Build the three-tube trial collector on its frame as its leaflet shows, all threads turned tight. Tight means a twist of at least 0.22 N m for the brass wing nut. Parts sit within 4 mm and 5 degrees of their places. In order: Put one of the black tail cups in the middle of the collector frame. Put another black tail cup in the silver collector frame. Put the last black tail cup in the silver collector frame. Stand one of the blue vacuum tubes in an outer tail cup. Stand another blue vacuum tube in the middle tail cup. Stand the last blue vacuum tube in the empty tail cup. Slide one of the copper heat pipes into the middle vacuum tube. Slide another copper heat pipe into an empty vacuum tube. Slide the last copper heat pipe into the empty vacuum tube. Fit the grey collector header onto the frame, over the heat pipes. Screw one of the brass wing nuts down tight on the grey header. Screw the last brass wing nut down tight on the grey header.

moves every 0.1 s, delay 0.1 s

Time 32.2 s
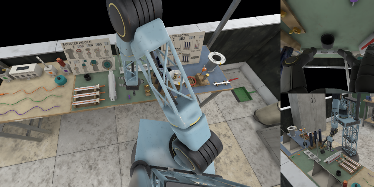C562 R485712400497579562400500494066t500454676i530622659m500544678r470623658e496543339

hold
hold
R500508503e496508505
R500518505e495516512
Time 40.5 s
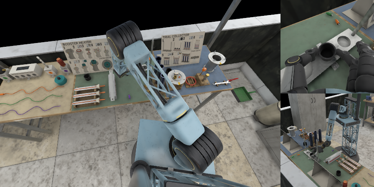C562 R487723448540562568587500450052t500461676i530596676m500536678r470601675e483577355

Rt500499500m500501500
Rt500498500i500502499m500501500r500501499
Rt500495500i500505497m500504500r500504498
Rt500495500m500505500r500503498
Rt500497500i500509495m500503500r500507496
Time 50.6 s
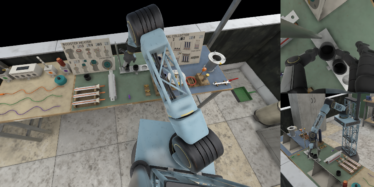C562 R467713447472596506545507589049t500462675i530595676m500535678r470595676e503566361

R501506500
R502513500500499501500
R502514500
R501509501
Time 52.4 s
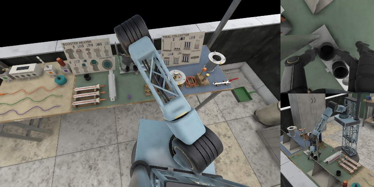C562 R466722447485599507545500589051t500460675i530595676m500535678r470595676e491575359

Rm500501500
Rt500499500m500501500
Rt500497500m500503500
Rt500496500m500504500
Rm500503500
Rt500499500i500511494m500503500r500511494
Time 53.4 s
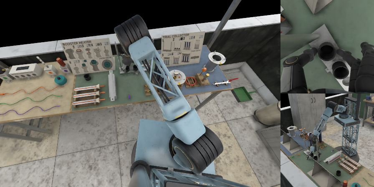C562 R466722447485599507545500589061t500457675i530614665m500541678r470611668e491575359

Ri500507494r500511491
R500498499t500498500m500503500
R501487499t500497500i500502498r500504497
R503475499
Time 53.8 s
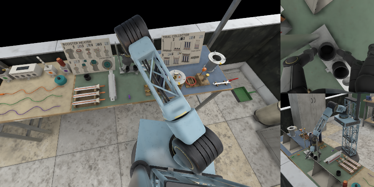C562 R466722447485599507545501589062t500456675i530623658m500542678r470623658e491573358

R510467498503504501500
R516466495506509502500
R517473482509513504500
R514480470511516506500
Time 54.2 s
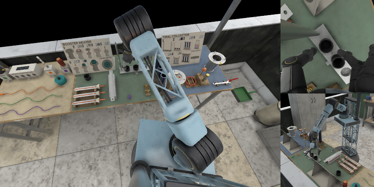C562 R471708445484598514553496585066t500454675i530624657m500543678r470625657e495558352

R502487461511516507500
R484491459510514507500
R469495460508512508500
R460497464506511508500
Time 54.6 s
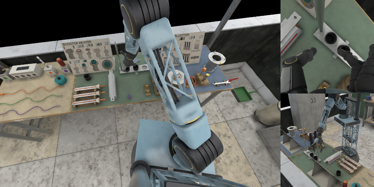C562 R468703430479592533571490570066t500454675i530624657m500543678r470625657e505543345

R456497469505511508500e512496503
R447497471504512508500e497501500
R441498473504512508500e483506496
R438498480503512507500e467509488
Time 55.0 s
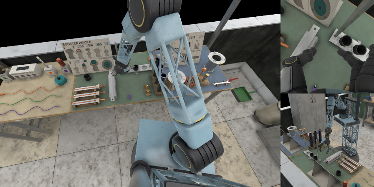C562 R448702417476587544583495556066t500454675i530624657m500543678r470625657e504543345

R436498487502511505500e458512484
R438499494502509503500e456514482
R442500498502507502500e458517483
R441500502502506502500e463521488
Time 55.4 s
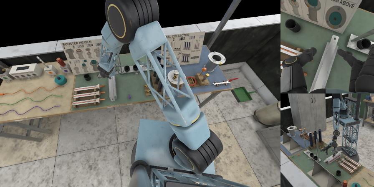C562 R422702412478583550590499543066t500454675i530624657m500543678r470625657e486549337

R436500504502506501500e468527495
R435504506503506501500e470534501
R435507506503505501500
R440510507504504502500
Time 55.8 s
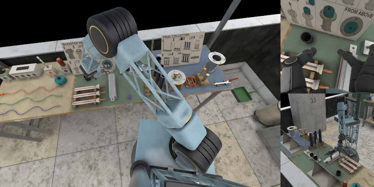C562 R395703414481582554594499535066t500454675i530624657m500543678r470625657e474563337

R445512507504504502500
R458512506503503502500
R471511505502502503500
R486506504
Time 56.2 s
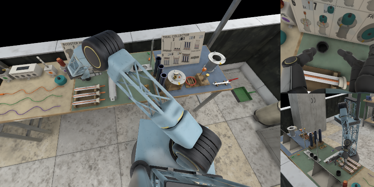C562 R375708417483580558596499529066t500454675i530624657m500543678r470625657e464578337

hold
hold
hold
hold
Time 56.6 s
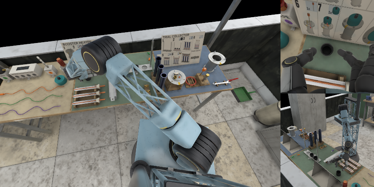C562 R372709417482579559596500529066t500454675i530624657m500543678r470625657e463579337

hold
hold
R501499501
hold
hold
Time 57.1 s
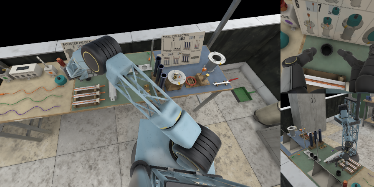C562 R372709417482579559596500529066t500454675i530624657m500543678r470625657e463579337

hold
R499509502
R498519505
R497526507500500499500
R497525507
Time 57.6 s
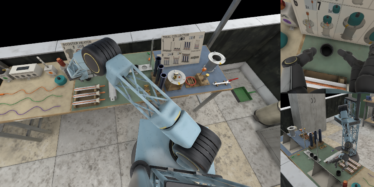C562 R371714419482579559596500529066t500454675i530624657m500543678r470625657e462586338

R498521506
R499517505
R499511503
hold
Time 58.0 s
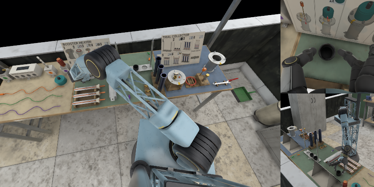C562 R370723421483579559596499529066t500454675i530624657m500543678r470625657e460593340

hold
hold
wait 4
Rt500503501m500497501
Rt500507501m500494501
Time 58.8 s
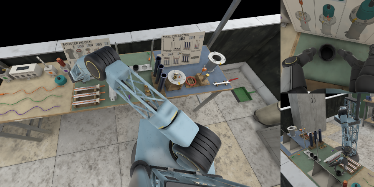C562 R370723421482579559596500529066t500454675i530624657m500543678r470625657e460593340

Rt500510500m500490500
Rt500503499i500500501m500496499
Rt500510498i500496504m500485497r500497502
Rt500516496i500493506m500476493r500493506
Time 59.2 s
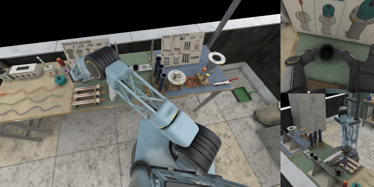C562 R370723421482579559596500529052t500461675i530624657m500536678r470624658e460593340

Rt500520495i500493506m500471491r500492507
Ri500492506m500473492r500492506
Rt500518496i500492506m500474493r500492506
Rt500517496i500492506m500476493r500492506
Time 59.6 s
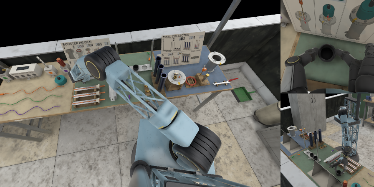C562 R370723421482579559596500529049t500462675i530615665m500534677r470614666e460593340

Rt500516497i500492505m500477494r500492505
R503493499500501500500t500514497i500492505m500478494r500492505
R506481499500503500500i500492505r500495503
R517469498500507501500i500492505m500479495r500494503
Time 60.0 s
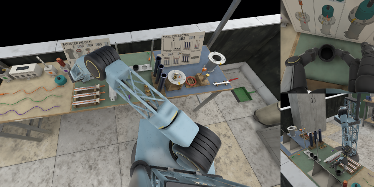C562 R372720421483579559596500528049t500462675i530605671m500535677r470605671e461590339

R532462497499513501500t500513497i500493504m500480495
R545463496499518501500r500495502
R553466496499520502500r500495502
R557472496498521501500i500498501r500495502
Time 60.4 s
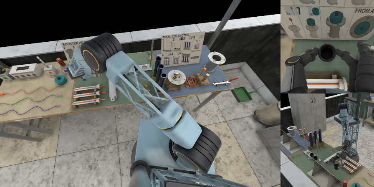C562 R388705420494579561600503506049t500462675i530599675m500535678r470599674e466572336

R560477496498522501500m500481495r500495502
R562482497498523501500
R563485497498523501500i500499500
R564487498498522501500
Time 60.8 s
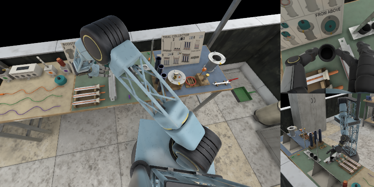C562 R414697418511581558596506474049t500462675i530598676m500535678r470595676e474558334

R564489498498522501500
R564490498498522500500i500498501
R564490499498522500500
R564491501499522501500
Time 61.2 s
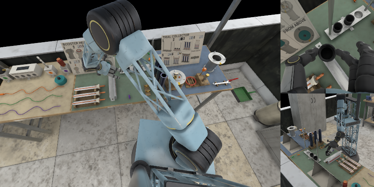C562 R441693417526582551584507446049t500462675i530596676m500535678r470595676e483549334

R565491503499522501500
R564491506498523501500
R564491510498524501500
R562492517498525501500
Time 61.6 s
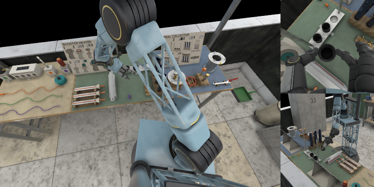C562 R468689419538584539562508422049t500462675i530595676m500535678r470595676e493543337

R560493525497527501500
R556494532497528501500
R554496538497528501500
R550501541498528501500
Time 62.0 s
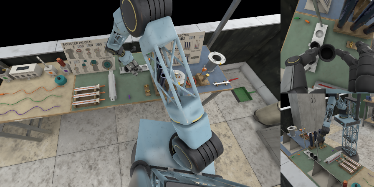C562 R492686431548586518526506404049t500462675i530595676m500535678r470595676e505547349

R546508545498529501500
R536520542497527501500
R523533535498523501500
R513541527498519501500
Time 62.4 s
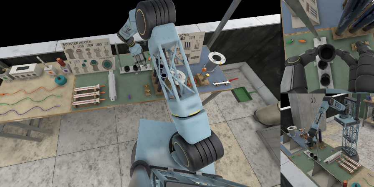C562 R507694447549587495487502401049t500462675i530595676m500535678r470595676e512566365

R508543519499514501500
R507542512500509500500
R504532505500505500500
R502521502500503500500
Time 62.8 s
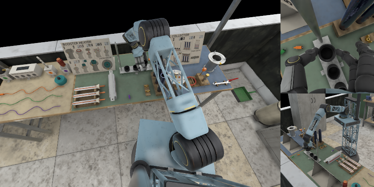C562 R510711453547587485471499404049t500462675i530595676m500535678r470595676e513586374

R502509501
hold
R500499499
hold
